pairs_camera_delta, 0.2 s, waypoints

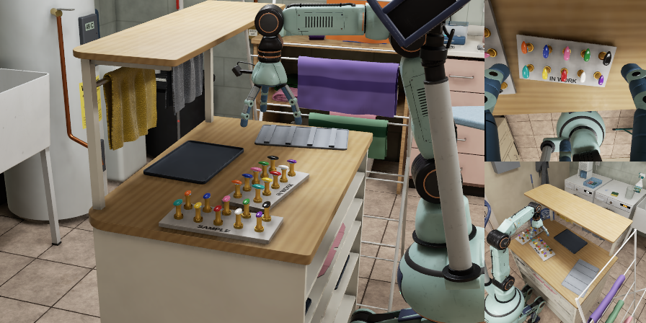R 70 -119 1807, 0 93 36, 79 -22 57, 142, tips 0 -81 146, 71 41 147, -71 41 147. Base. Camera 1600, 0 -93 -36

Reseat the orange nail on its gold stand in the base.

done
